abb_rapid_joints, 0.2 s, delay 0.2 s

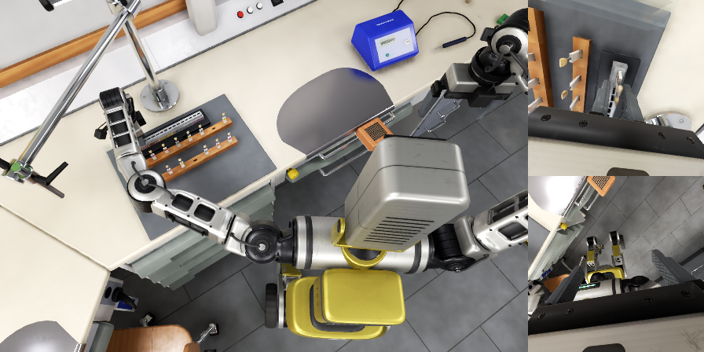R joints 169 28 -123 80 -27 115 -134, 295 -172 427, 0 0 -100, 0 -100 0, 110. L joints 116 72 -121 50 -80 90 -80, 406 635 67, 0 0 -100, 83 56 0, 19. Torso joints 354. Base. Camera -135 212 1033, 40 1 -92, 3 -100 0
T_ROB_R: MoveAbsJ [169.2,27.9,-123.4,80.2,-26.9,115.1,-134.3], vmax, fine, tool0;
T_ROB_R: g_MoveTo 110.0;
T_ROB_L: MoveAbsJ [116.3,72.1,-121.4,50.3,-80.1,90.4,-80.1], vmax, fine, tool0;
T_ROB_L: g_MoveTo 19.3;
Set_torso [354.3];
Set_base [0.0,0.0,0.0];

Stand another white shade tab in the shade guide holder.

T_ROB_R: MoveAbsJ [169.2,28.0,-123.4,80.2,-26.9,115.1,-134.3], vmax, fine, tool0;
T_ROB_L: MoveAbsJ [117.4,71.8,-121.0,49.9,-80.7,91.8,-80.2], vmax, fine, tool0;
T_ROB_L: g_MoveTo 19.8;
